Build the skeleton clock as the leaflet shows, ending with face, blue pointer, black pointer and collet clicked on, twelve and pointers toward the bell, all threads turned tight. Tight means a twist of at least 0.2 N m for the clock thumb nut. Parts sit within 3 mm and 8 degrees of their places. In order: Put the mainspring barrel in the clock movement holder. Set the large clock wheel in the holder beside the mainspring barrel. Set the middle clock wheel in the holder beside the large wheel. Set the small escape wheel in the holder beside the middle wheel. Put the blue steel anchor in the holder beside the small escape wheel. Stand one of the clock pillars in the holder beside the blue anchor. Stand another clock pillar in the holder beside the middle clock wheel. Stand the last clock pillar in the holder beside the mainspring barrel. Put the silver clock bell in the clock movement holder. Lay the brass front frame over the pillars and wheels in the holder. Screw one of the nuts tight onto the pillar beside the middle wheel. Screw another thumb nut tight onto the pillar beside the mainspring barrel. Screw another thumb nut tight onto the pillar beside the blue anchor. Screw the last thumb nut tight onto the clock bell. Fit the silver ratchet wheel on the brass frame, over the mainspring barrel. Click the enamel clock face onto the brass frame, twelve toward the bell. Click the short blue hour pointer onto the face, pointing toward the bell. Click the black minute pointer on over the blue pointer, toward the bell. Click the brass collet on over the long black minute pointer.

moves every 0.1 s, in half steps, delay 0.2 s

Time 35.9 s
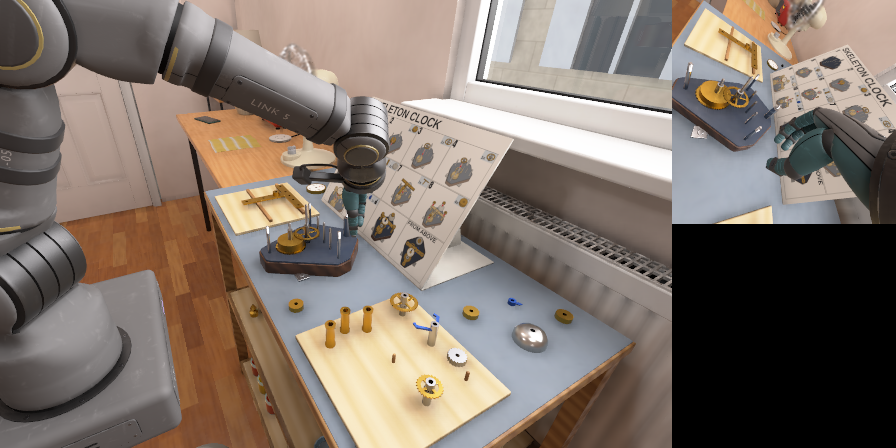C530 R511573377500600500518500598021t512522605i520556605m505556605e440497326

R579538416500526500500
R568540427497524499500
R550542448499518498500
R532540468
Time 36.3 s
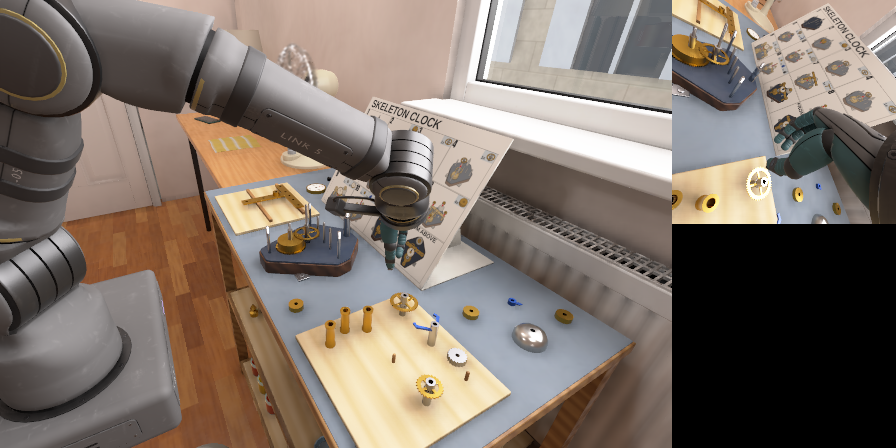C530 R525579363499600501534500594021t512522605i520556605m505556605e448501322

R516534483
R507526493500502500500
R502518496
R502512499
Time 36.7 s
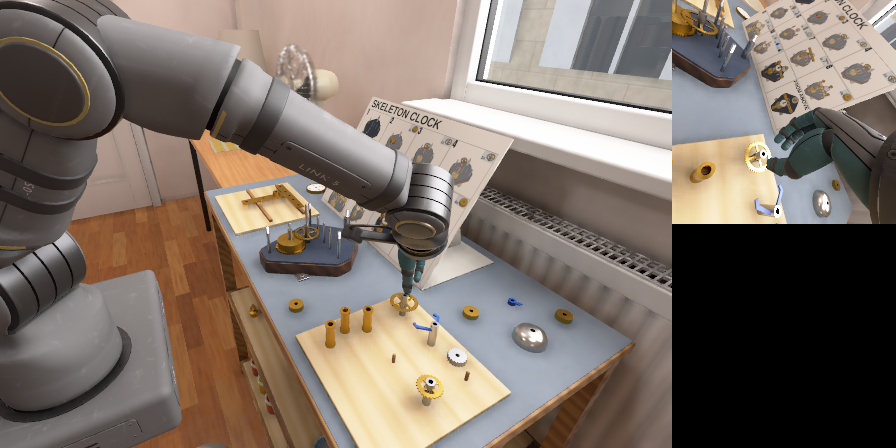C530 R530585357500600500540500592021t512522605i520556605m505556605e453505320

hold
hold
hold
R493510504t501499500i500501500m501501500
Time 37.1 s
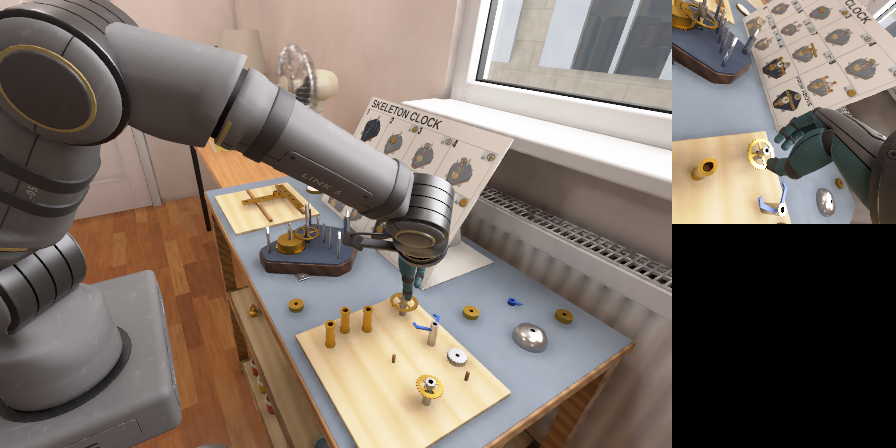C530 R530587357500600500540500592021t512522605i520556605m505556605e454506319

R488520507
R488524507
R493524504
R498518501
R500514500
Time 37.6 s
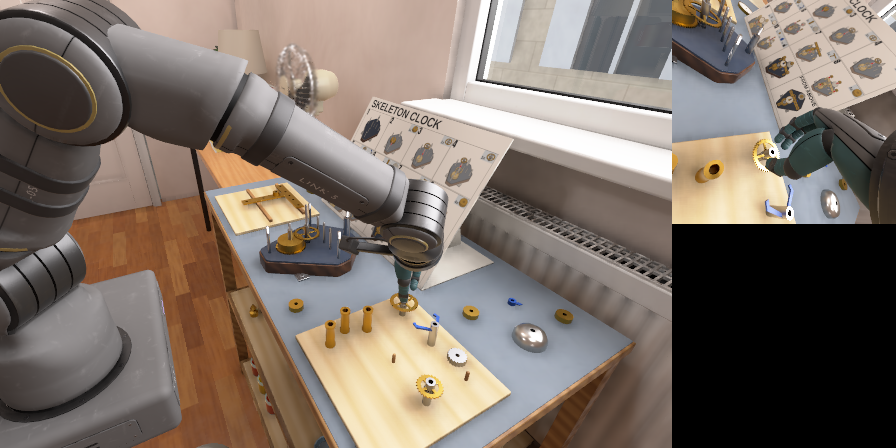C530 R529590358500600500540500592023t513522604i520557605m506557605e454506319

hold
hold
hold
hold
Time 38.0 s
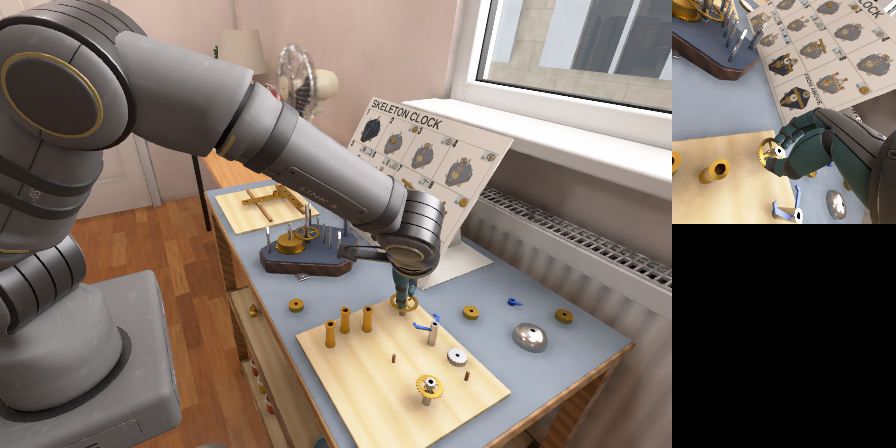C530 R529592358500600500540500592023t513522604i520557605m506557605e455507319

Rt500505500i500495500m500495500
hold
R500500500t500505500i500495500
Rt500505500i500494500m500495500
Rt500504500i500495500m500495500
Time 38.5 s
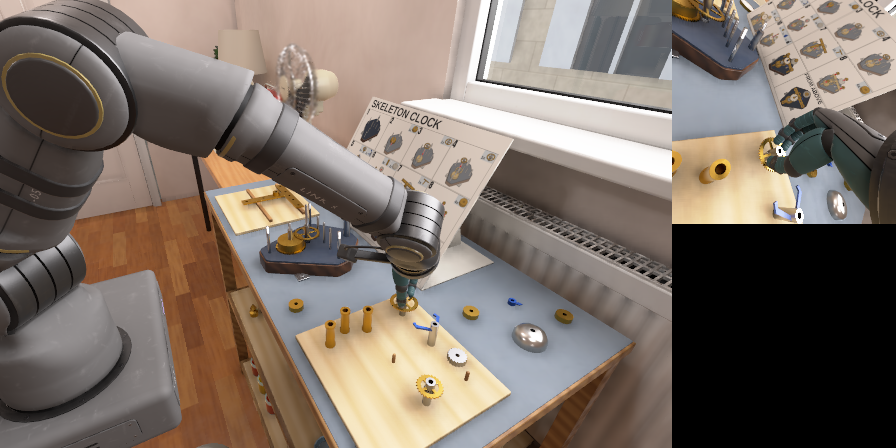C530 R529592358500600500540500592015t513525605i520553605m506553605e455507319

Rt500504500i500494500m500495500
Rt499505500i500494500m500495500
Rt499500500i500494500m499500500
Rt500503499i500498499m499498499
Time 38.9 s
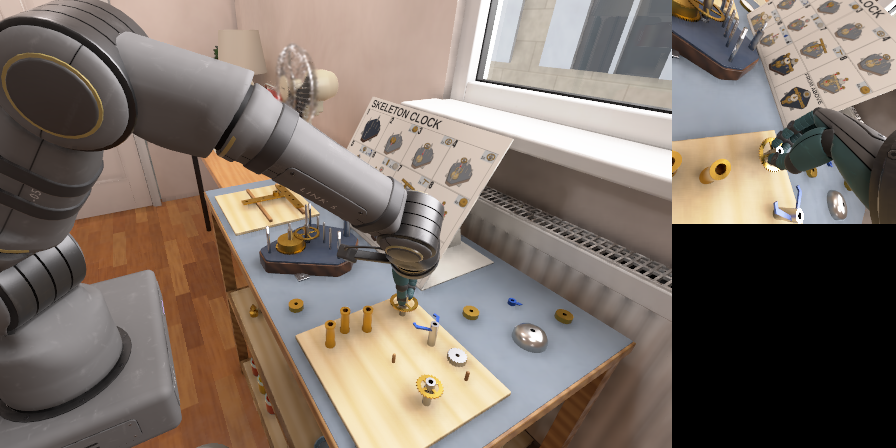C530 R529592358500600500540500592007t513529605i520547606m506549606e455507319

Ri499500499
Rt501506499i499498499m500496499
Ri500500499
hold
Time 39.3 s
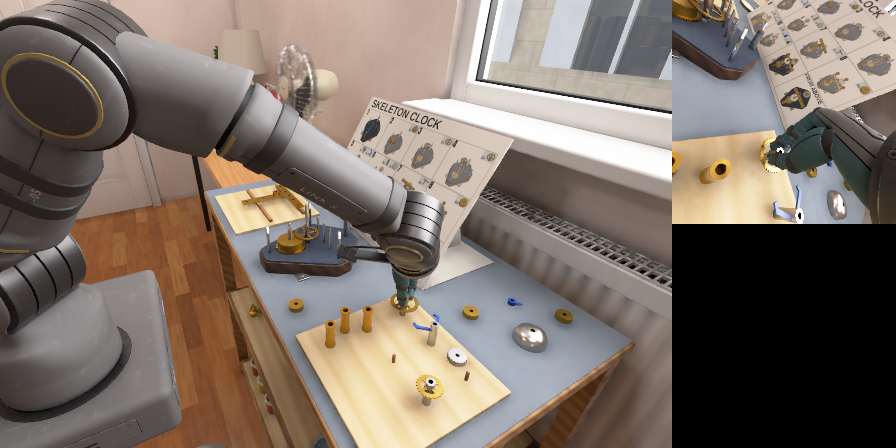C530 R529592358500600500540500592005t513529605i520544606m505548605e455507319

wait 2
R500488500
R501474502
R499460503
R494452509500498500500
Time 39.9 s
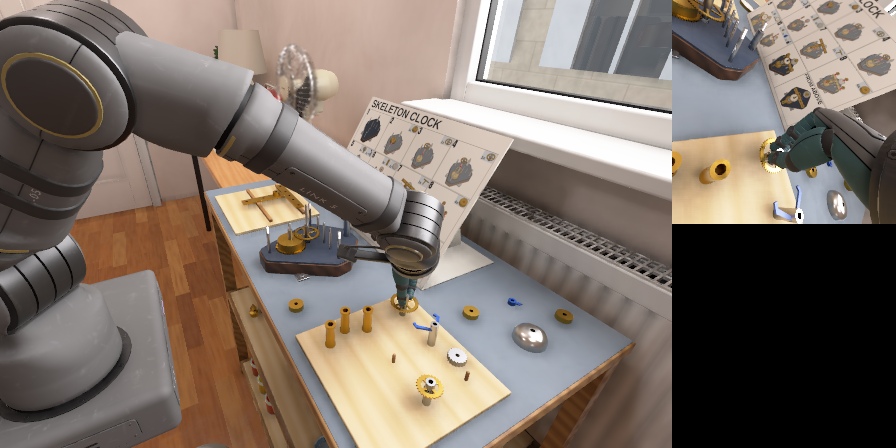C530 R529592358500600500540500592004t513529605i520542606m505548606e455506319

R480444529500494500500
R465438550500490500500
R448438575500484500500
R434442590500480500500
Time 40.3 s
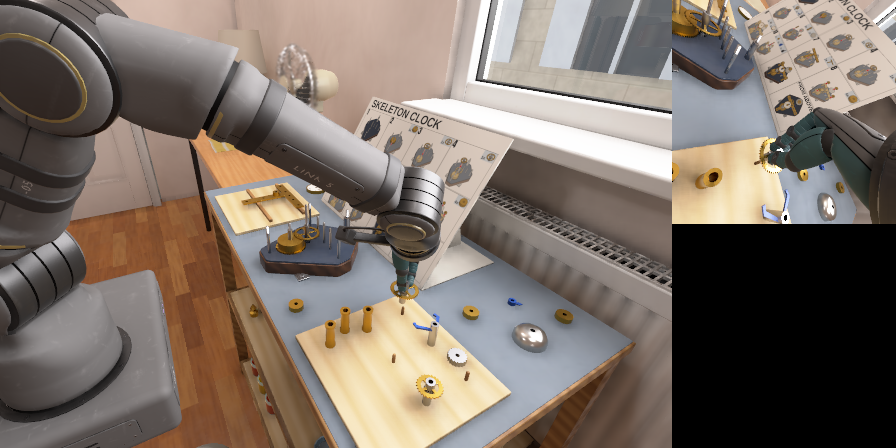C530 R528585359500600500539500592003t513529605i520542606m505548606e451504320

R425448603500478500500
R421454608500476500500
R419460609501476502500
R420464611501474502500
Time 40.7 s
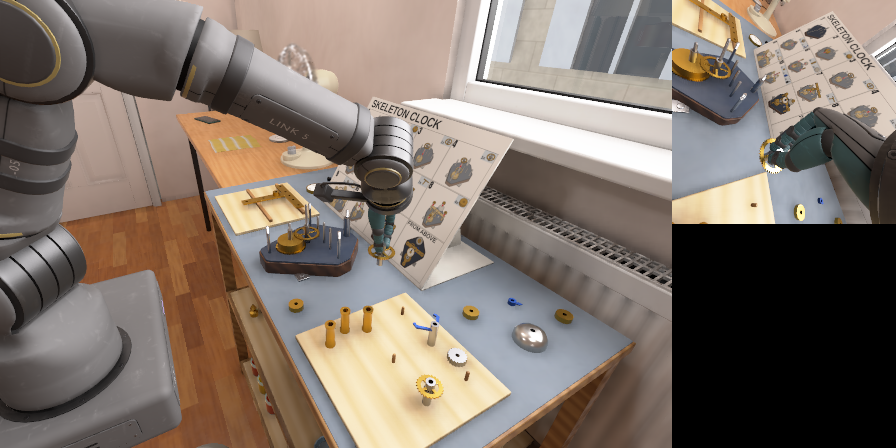C530 R518575373500600500530500595003t513529605i520542606m505548606e444499325

R419470612501474502500
R420476611500476500500
R425482603500478500500
R434490590500480500500
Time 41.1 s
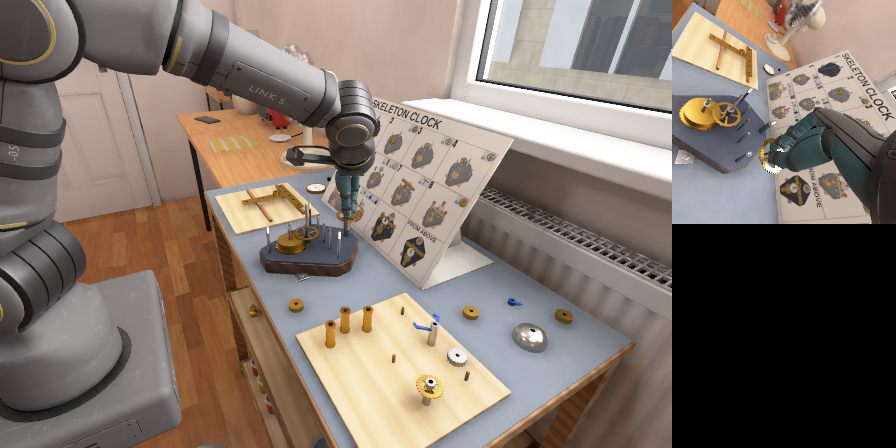C530 R505569391500600500516500599003t513529605i520542606m505548606e439496329

R451506566500484500500
R470522542
R487528520
R495526508
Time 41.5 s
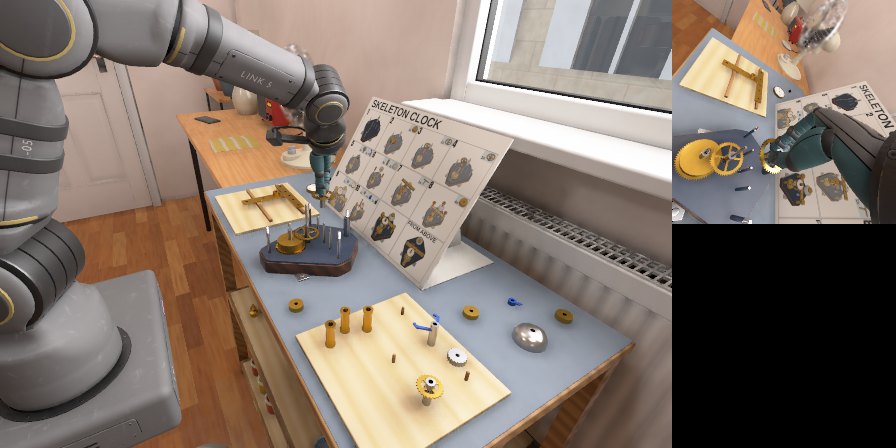C530 R493567407500600500504500600003t513529605i520542606m505548606e438496333

R498520501
R500514500
R502508499
R502504499
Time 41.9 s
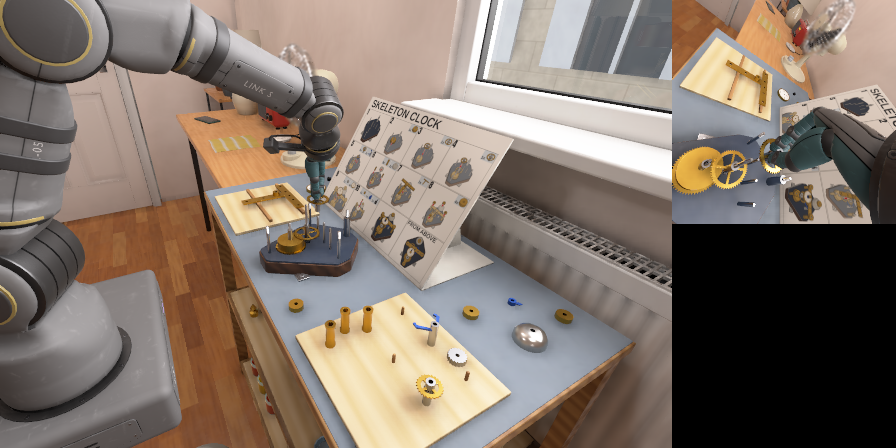C530 R491572410500600500503500600003t513529605i520542606m505548606e440497334

hold
hold
R502500499
hold
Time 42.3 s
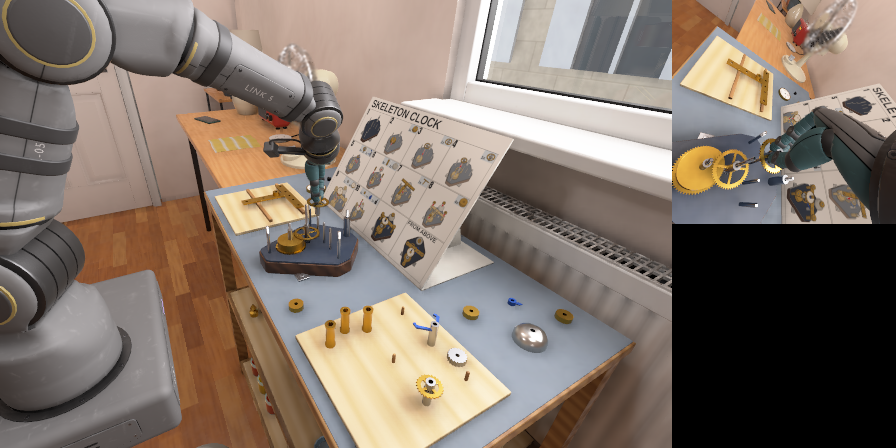C530 R491573410500600500503500600003t513529605i520542606m505548606e440497334

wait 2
R502502499
hold
R500504500
R500506500
R500506500
R502506499
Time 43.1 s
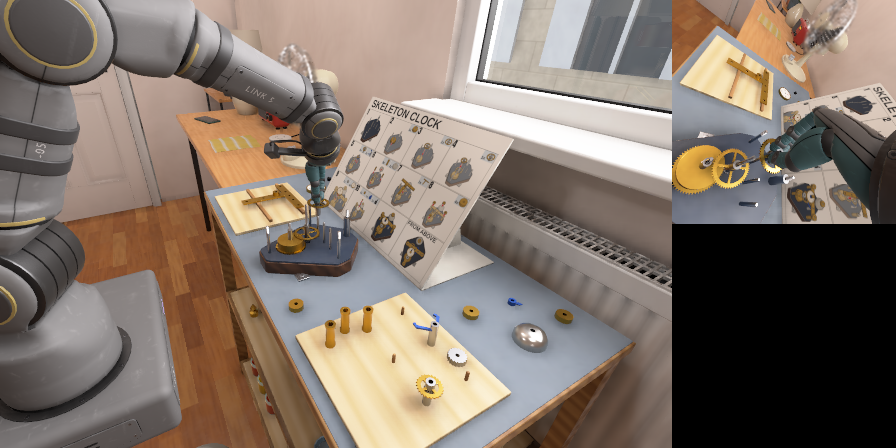C530 R492573410500600500503500600003t513529605i520542606m505548606e440498334

R502506499
hold
R500504500
R500504500
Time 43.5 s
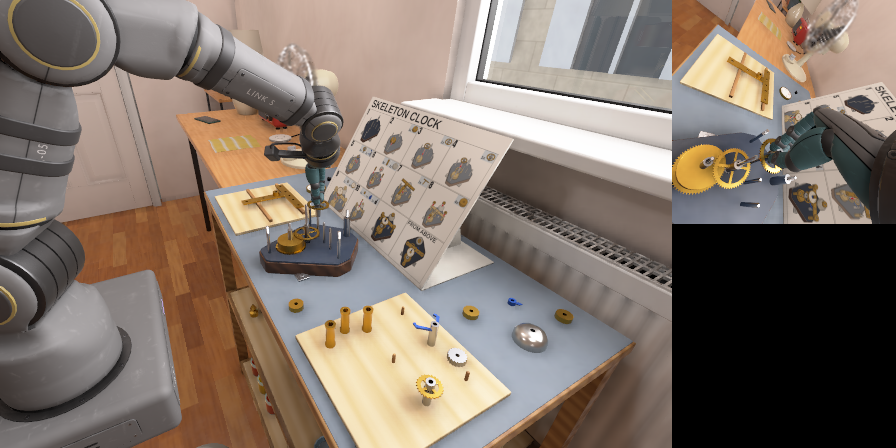C530 R492575410500600500503500600003t513529605i520542606m505548606e441498334

hold
hold
hold
R501502497
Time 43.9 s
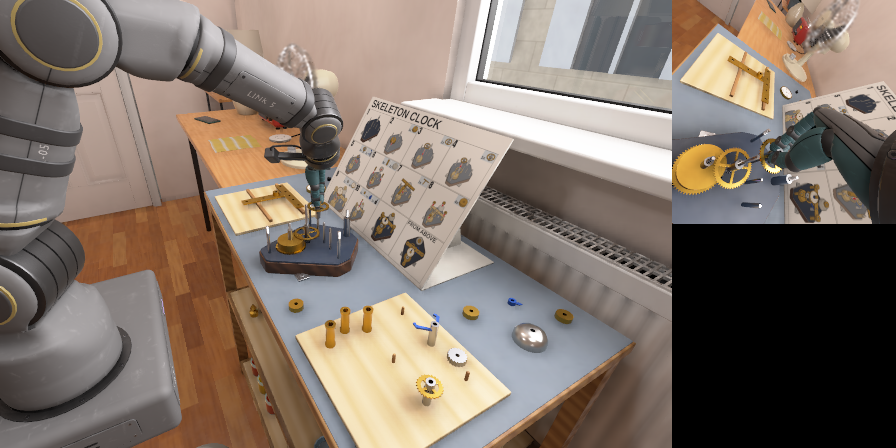C530 R492575410500600500503500600003t513529605i520542606m505548606e441498334

R499504498
R500510500
R498514501
R498522501
R500528500
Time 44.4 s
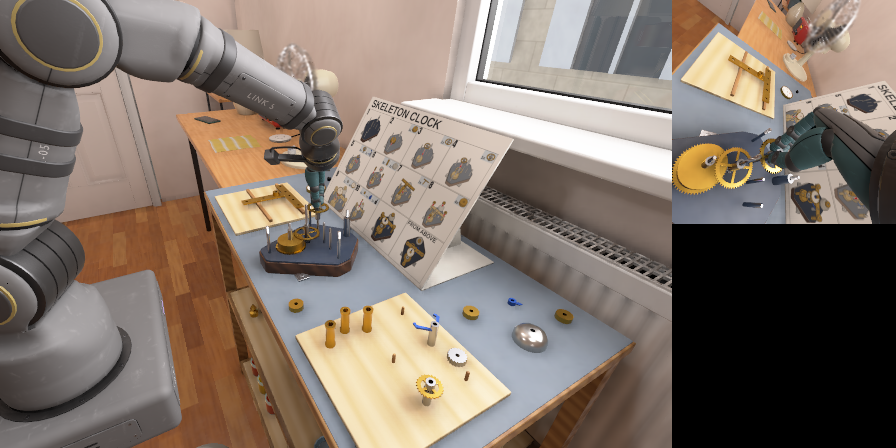C530 R491576410500600500503500600003t513529605i520542606m505548606e441498334

R500536500
R500542500
R499538498
R499530498
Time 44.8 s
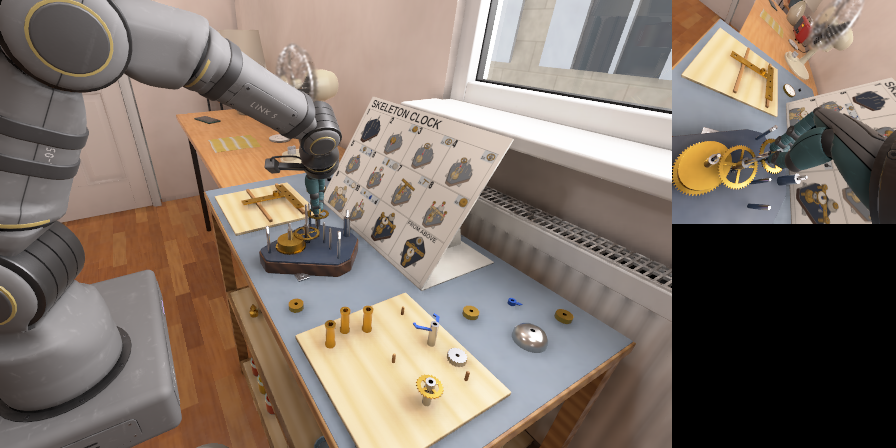C530 R491581410500600500503500600003t513529605i520542606m505548606e443499334

R502518499
R502510499t499505499i500502500
hold
hold
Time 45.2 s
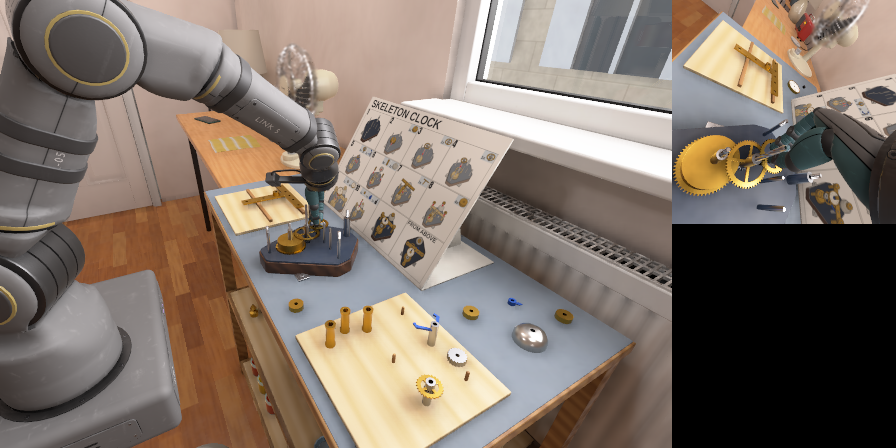C530 R491586410500600500503500600003t513529605i520542606m505548606e446501335

hold
Rt500503499i500501500m500498499
Rt501500500i500501500m500499500
Rt500499500m500501500
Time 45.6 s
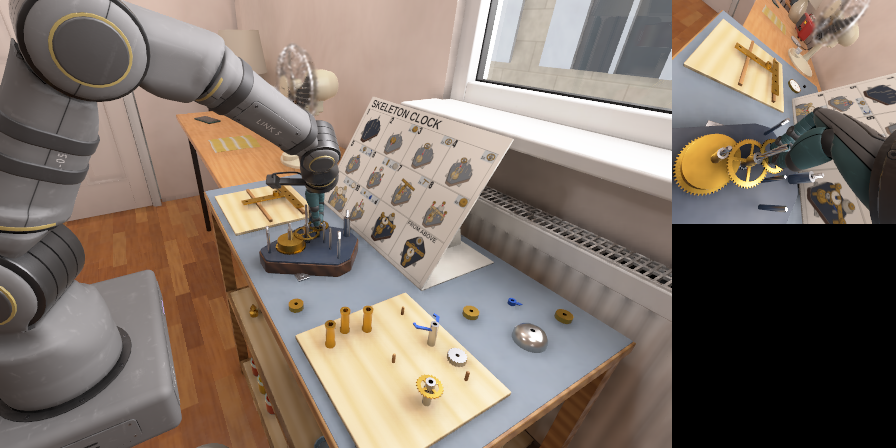C530 R491587410500600500503500600003t512529606i519542606m505548606e446501335

Rt500498500i500503501m500502500
Rt500498500i500504501m500503500
Rt500497500i500506502m500503500
Rt500494499i501514499m500507499
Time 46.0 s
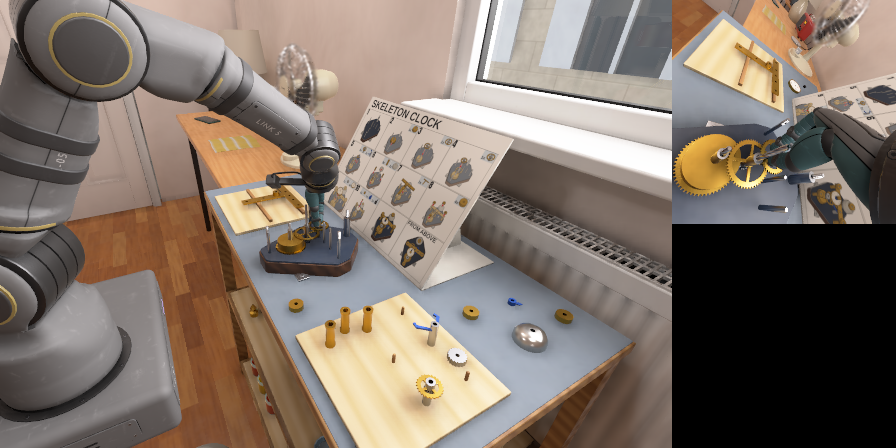C530 R491587410500600500503500600005t512527606i519542605m506549606e446501335

Ri501518499m500507499
Rt500497499i500513498m500504499
R500500500i500504499m500501500
hold
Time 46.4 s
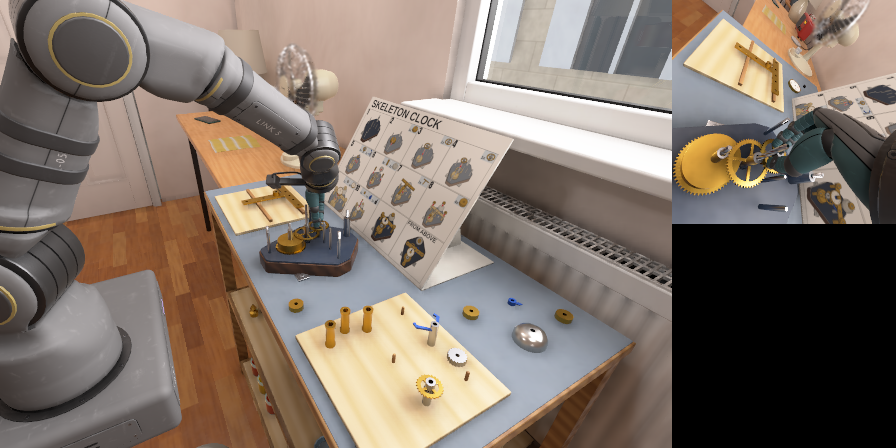C530 R491587410500600500503500600019t512523605i520553606m506555605e446501335

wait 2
Ri500499500
Rt500501500
hold
R502492499
R502480499
R502466499
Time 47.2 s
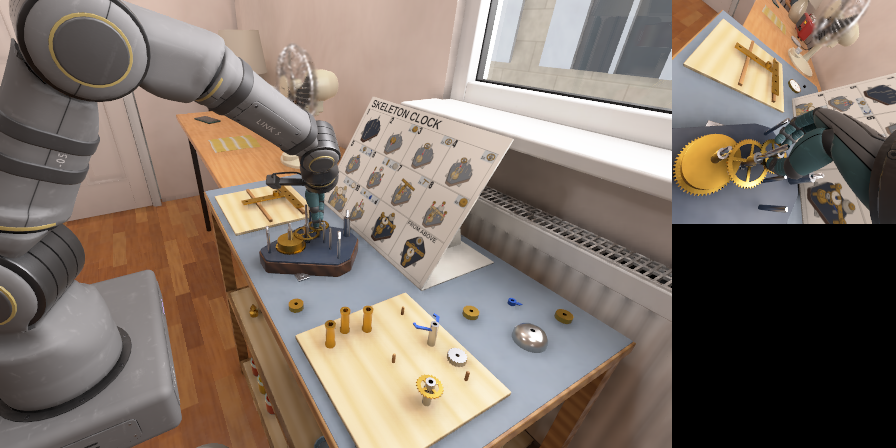C530 R491587410500600500503500600021t512523605i519556605m506556605e446501335

R500456500
R500454500
R500460500
R502472499
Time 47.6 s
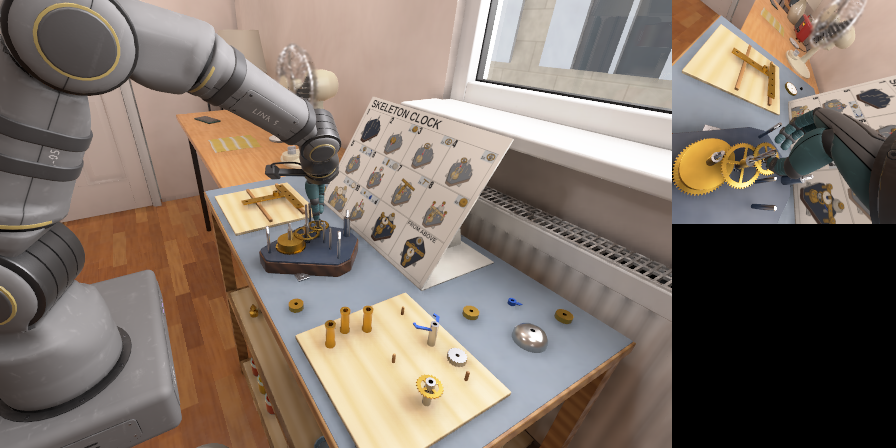C530 R491581410500600500503500600021t512523604i519556605m506556605e444500335

hold
hold
hold
R499498498
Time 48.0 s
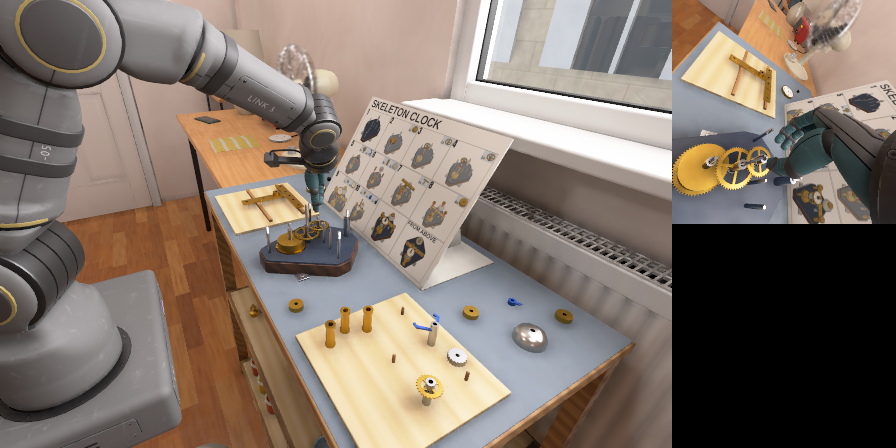C530 R491577410500600500503500600021t512523604i519556605m506556605e442498334

hold
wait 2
Rt500496501i500505502m500497498
Rt500486502i499516503m499487488
Rt500475501i497526501m499482474
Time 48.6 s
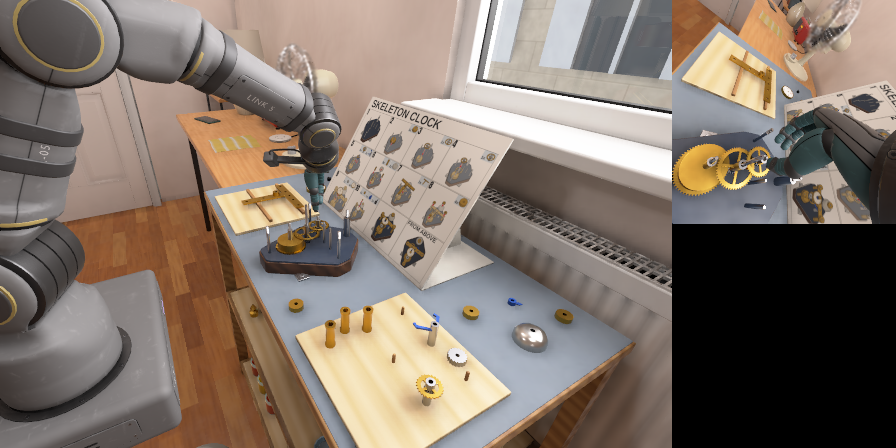C530 R491577410500600500503500600021t512523605i519556605m506556605e442498334

Rt500472498i496526497m499484465
Rt501479497i495518496m501493470
Ri496508497m501498485
Rm501499495
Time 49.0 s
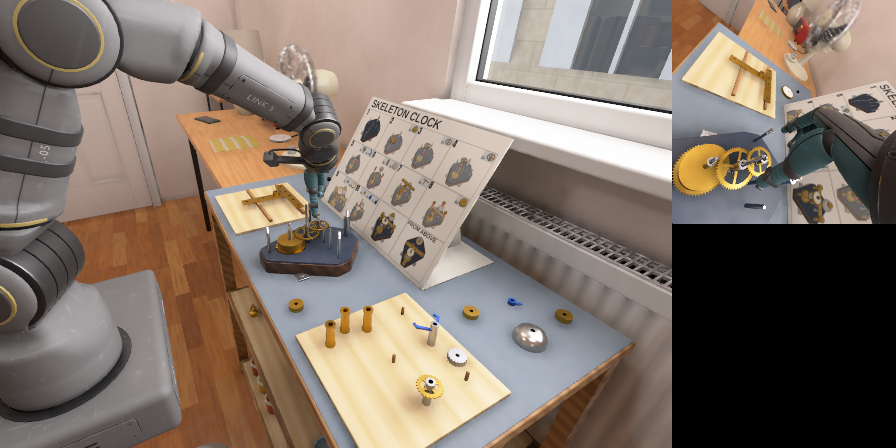C530 R491577410500600500503500600050t512498605i516583606m504537574e442498334

Rt500498499m500500497
hold
R504496495t499504501i499491499
R510492482501504502500t500508500i500485492
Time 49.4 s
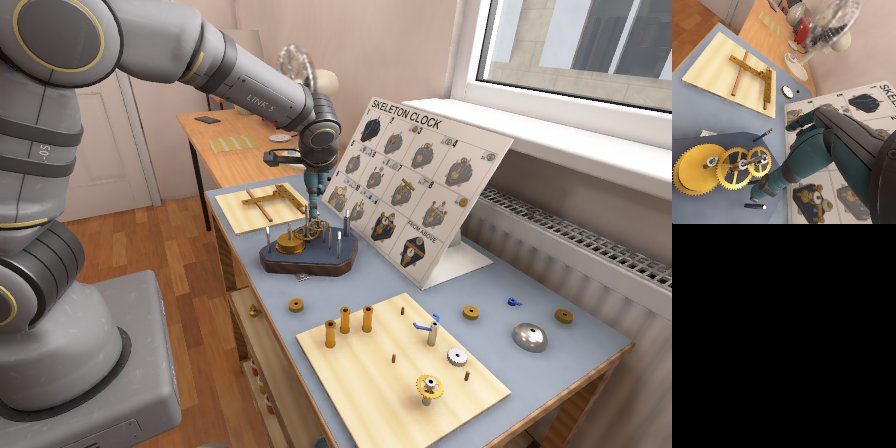C530 R491577410500600500503500600059t513490603i513589604m505536564e442498334

R519488462501508502500t500512496i500484488
R529490437500516504500t500514489i500488489
R539494415500520504500t500512487i500497494
R548498395500526504500t500508492i500500499
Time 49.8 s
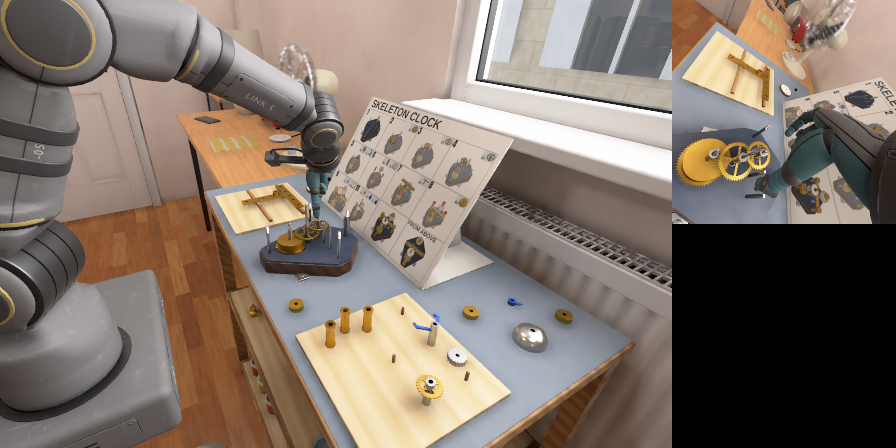C530 R493576406500600500505500600041t513500602i513571595m505537563e441498333

R552500383501528506500t500499501i500498499m500500499
R554502375500530507500t500498501i500499499m501500500
R556506374500530507500t500500499i500499500m500500499
R558508373501530506500m500500499
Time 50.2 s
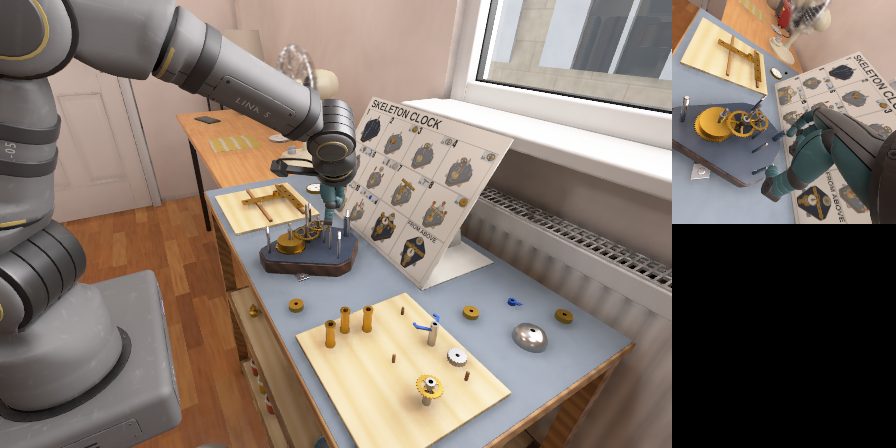C530 R500575389497600501520499598032t513508594i513568592m505537562e438496329

R556508374501530506500m500500498
R556510374501530506500t500501498i500499500m500500501
R556512374501532506500t500500499i500500499m500500501e517510463
R556514374501532506500m499500500
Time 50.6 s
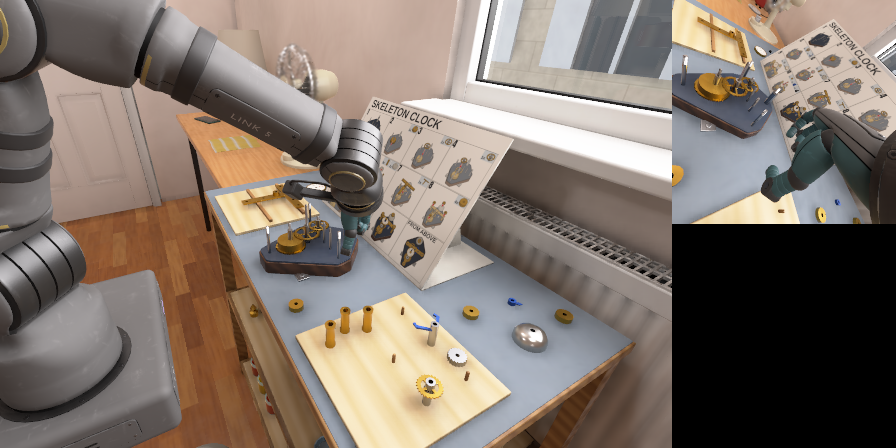C530 R509576368493600503536500593031t513509592i513568592m505537561e438496325

R556514374503530505500t500501499i500499499m500500501
R556516374503530505500t500501500i500498500m500500501
R556518374502530503500m500500499
R555522376502530503500t500501499i500500501m500501500
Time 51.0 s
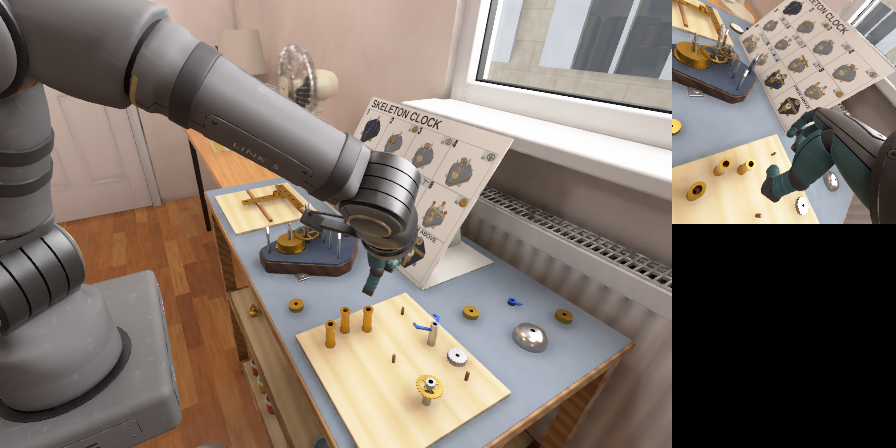C530 R518579348491599506552500585030t513510591i513568591m505537562e441498319

R551524384502528503500t500501499i500501500m500500501
R545526394502526503500m500500501
R538526413502522503500
R528528438501516502500
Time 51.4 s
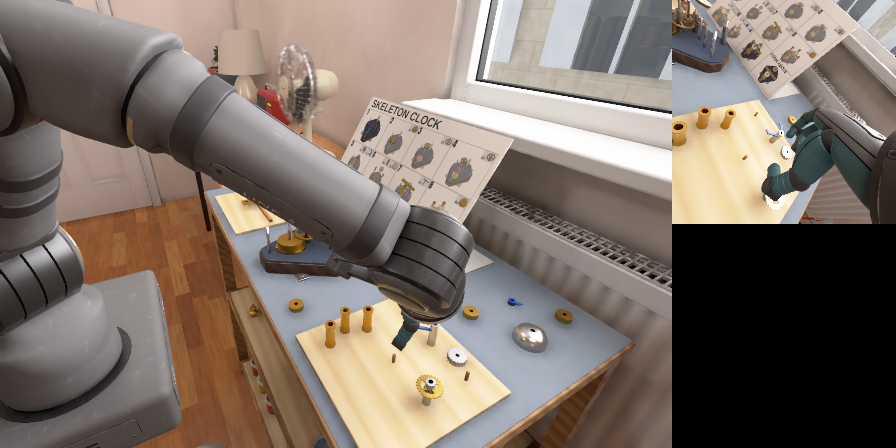C530 R527582328489599510566500576028t513511590i513567592m505537563e447502312

R518528461
R509526480
R503522493500502500500
R502516499
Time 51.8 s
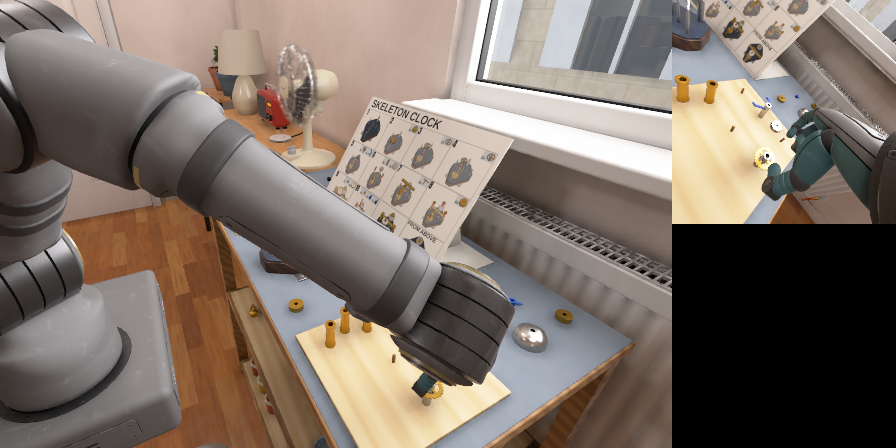C530 R532587318489599511572500570028t513511590i513567591m505537563e451507308

R501510502
hold
hold
hold
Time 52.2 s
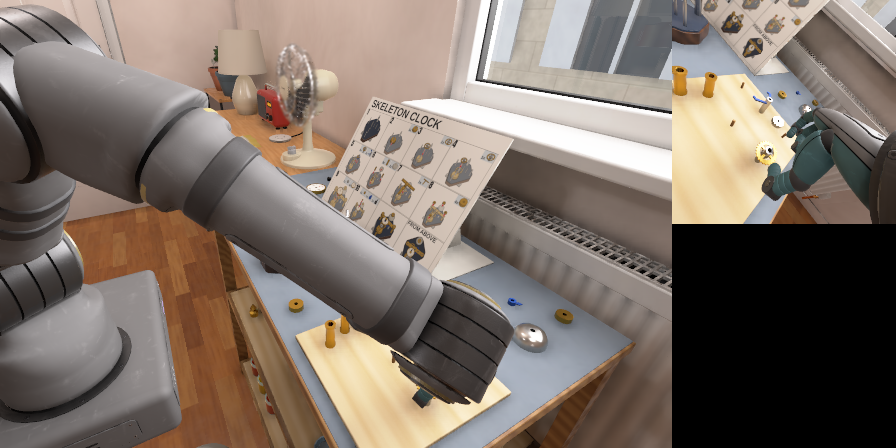C530 R532589317489599511572500569028t513511590i513567591m505537563e452508307

R500500500
hold
R499504503
R495512508
R493522511
R494526509
R496526505
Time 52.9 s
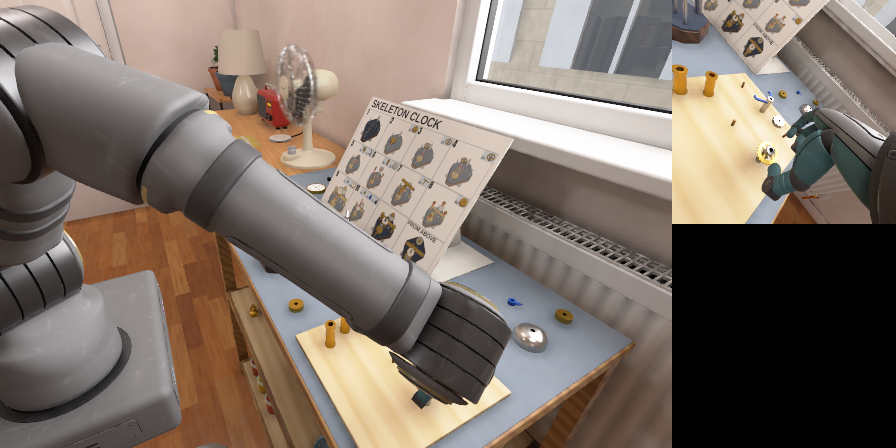C530 R532590318489599511572500569028t513511590i513567591m505537563e452508307

R499522503
R501518502
R502512499
R500508500
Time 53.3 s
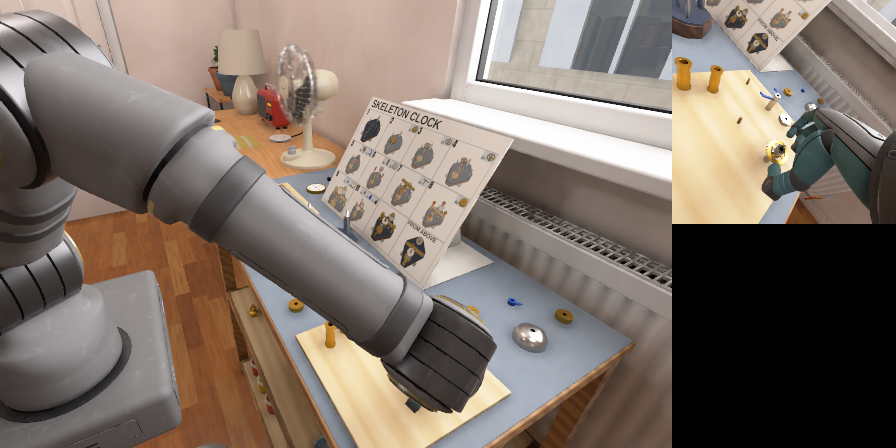C530 R531595319489599511572500569028t513511590i513567591m505537563e453509306

R500504500
hold
hold
Rt500502500i500498500
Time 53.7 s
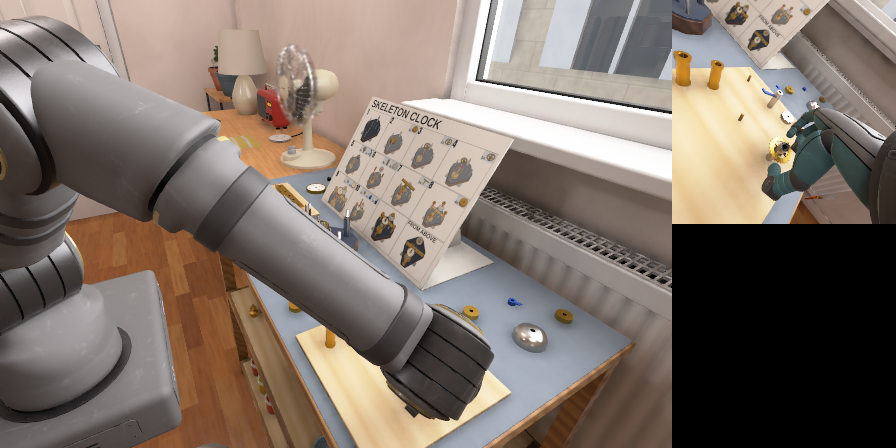C530 R531596319489599511572500569028t513511590i513567591m505537563e454509306

Rt500505500i500495500
hold
Ri501495500
Rt501502500i501495500
Ri501495500
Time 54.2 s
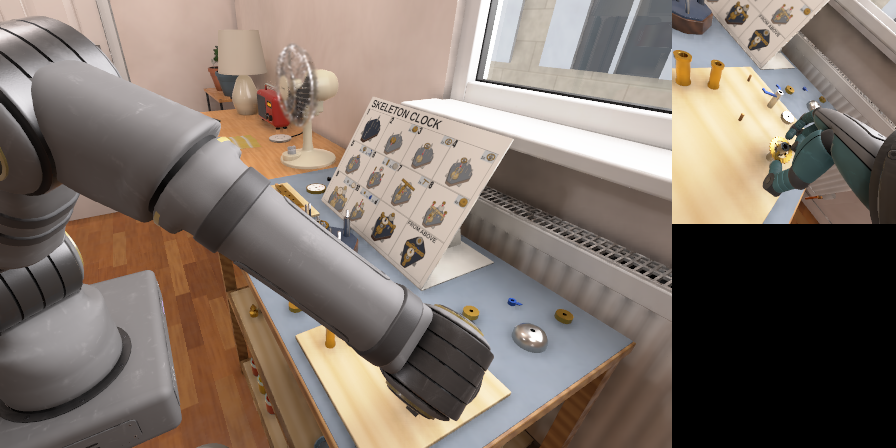C530 R531596319489599511572500569022t513515590i513563591m505537563e454509306

Rt500501500i500495500
Rt500502500i500495500
Rt500501500i500499500
Rt500502499i500498499m500500498
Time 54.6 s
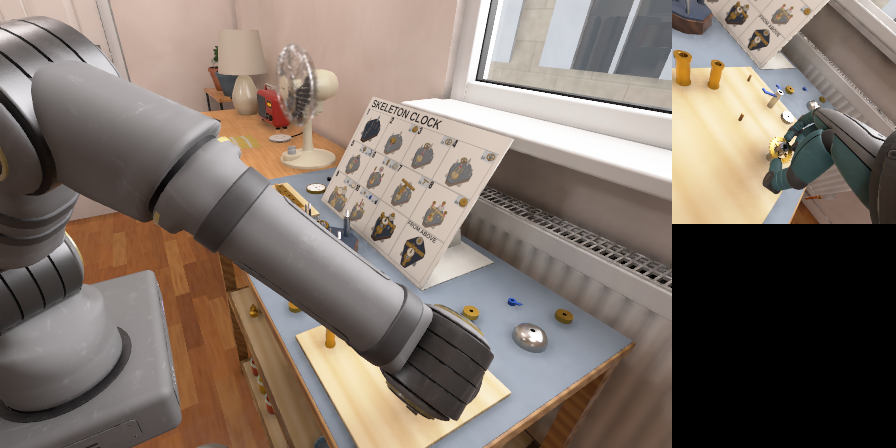C530 R531596319489599511572500569018t514517590i514558592m505537563e454509306

Rm500500497
Rt500503499i500497499
Rm500500497
Rt500502500m500500497
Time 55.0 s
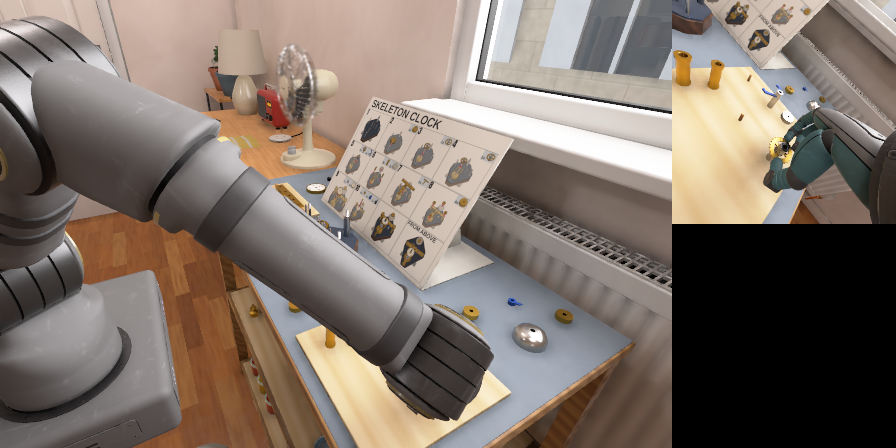C530 R531596319489599511572500569016t514518590i514557591m505537560e454509306

hold
hold
R500492500
R500484500
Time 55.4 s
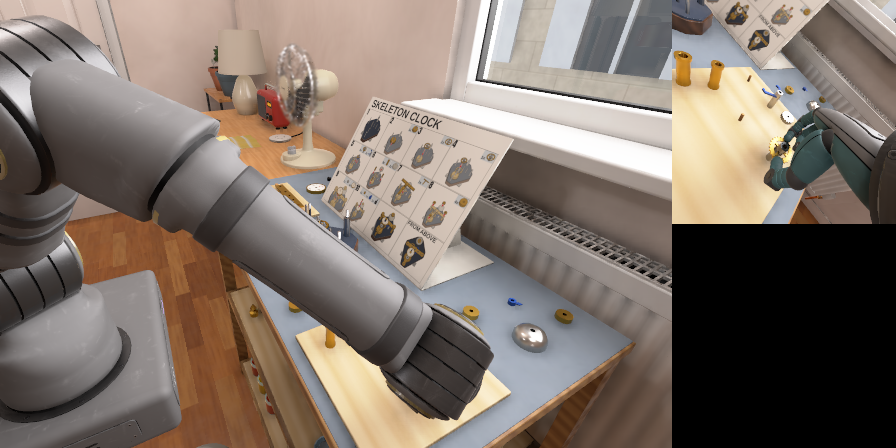C530 R531596319489599511572500569015t514519590i514557592m505537557e454509306

R500476500
R501472502
R498466508
R494460520500498500500
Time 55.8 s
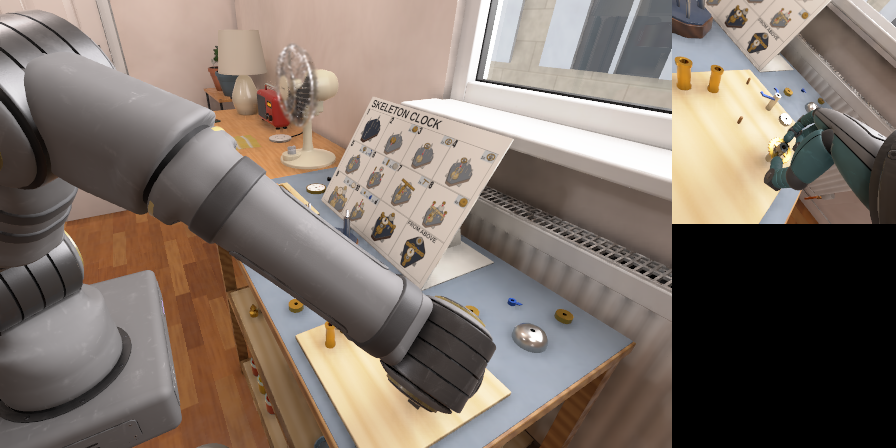C530 R531594319489599511572500569015t514519591i514557592m505537557e453509306

R482456544500496500500
R471454572500494500500
R460454595500492500500
R452456612500490500500
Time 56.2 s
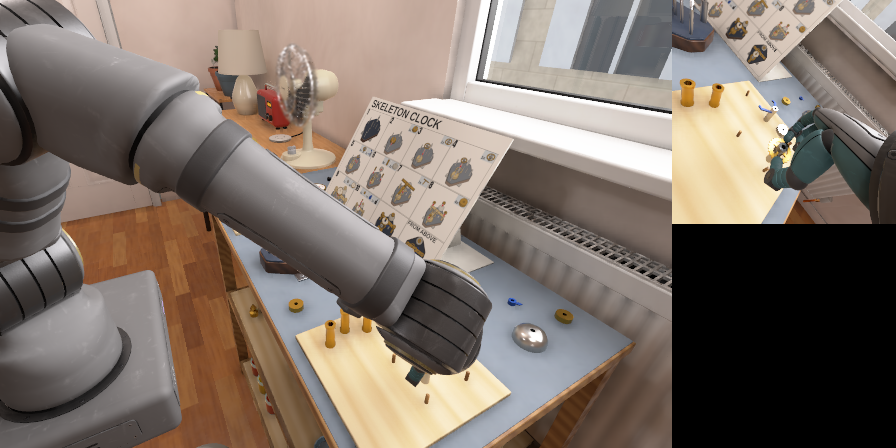C530 R529587323489599511571500570015t514519591i514557592m505537557e450506309

R448462621501488502500
R448466624501488502500
R447470627501488502500
R446472630500488500500
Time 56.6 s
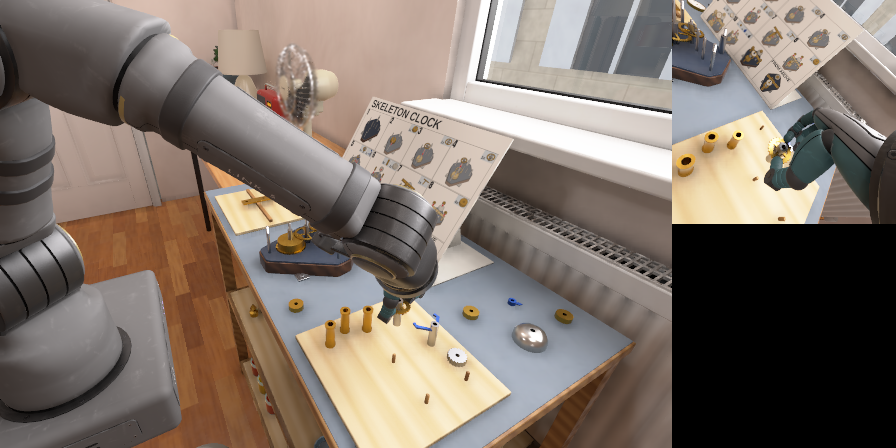C530 R521580341489599510567500574015t514519591i514557592m505537557e443499316

R445474628500488500500
R445476628500488500500
R445480628501488502500
R446482630501488502500
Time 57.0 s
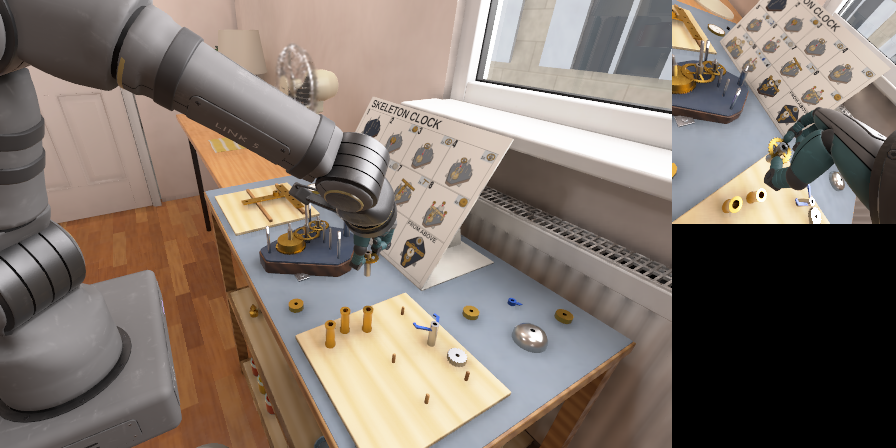C530 R513576362488599510562500578015t514519591i514557592m505537557e436495323

R446484630500488500500
R449486626500488500500
R452490617500490500500
R455496603502490499500
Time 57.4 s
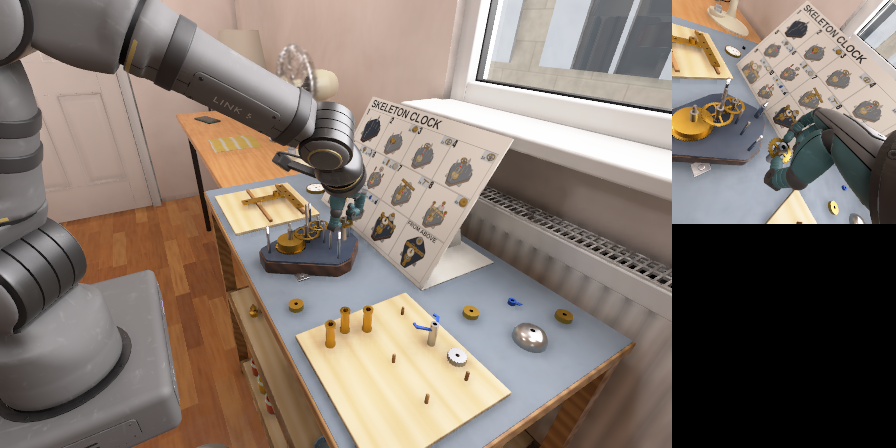C530 R504573384487599508557501582015t514519591i514557592m505537557e432494328

R465504580
R475510558502496499500
R486516534
R493518516501498502500
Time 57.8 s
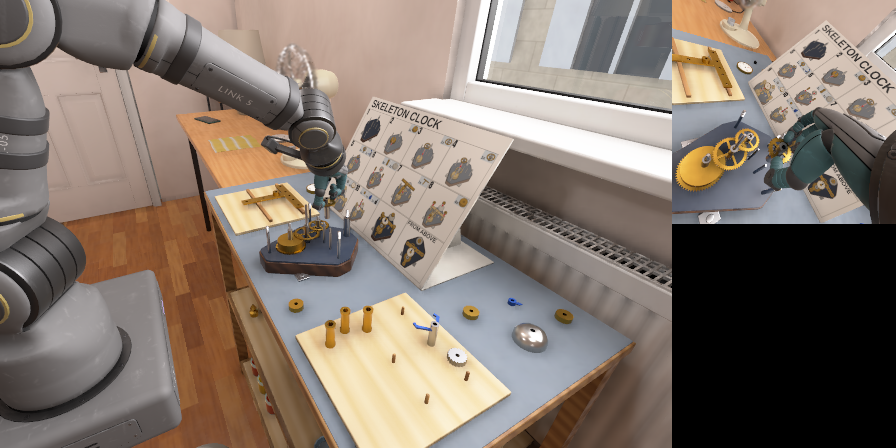C530 R497573400487599508553500585015t514519591i514557592m505537557e433494331

R499516506
R502512499
R502508499
hold
